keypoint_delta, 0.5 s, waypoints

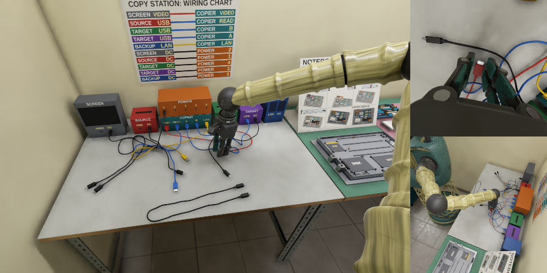R 65 575 600, -9 100 -4, -42 0 91, 27. Base. Head -18 40. Camera 1413, 0 64 77, 100 0 0

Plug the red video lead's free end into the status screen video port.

R501517503500500501500499501 B500500500
